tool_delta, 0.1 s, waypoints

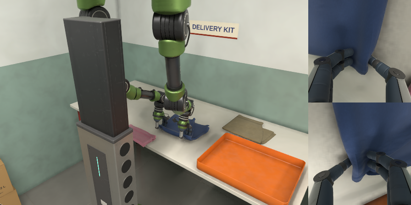R 193 880 1323, 21 94 27, 59 -34 74, 28, tips 0 -22 145, 12 23 146, -12 23 146. L 39 879 1446, 21 94 27, -58 34 -74, 26, tips 0 21 145, 12 -21 147, -12 -22 146. Base. Camera 1704, -1 43 90, 100 2 0

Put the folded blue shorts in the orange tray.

R501504501500500500493t500504500i500496500m500496500 L500498503500500500491t500495500i500505500m500505500 B500501500
